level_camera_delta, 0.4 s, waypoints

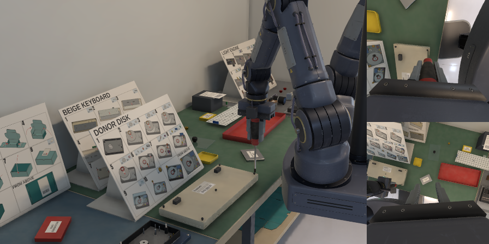R 287 291 1704, -38 92 10, 23 -1 97, 38. L 224 582 1457, 0 100 0, 85 0 -53, 29. Base. Camera 754, -1 34 94, 100 2 0

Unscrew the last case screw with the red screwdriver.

R500500500500500500500 L498499502500611500472
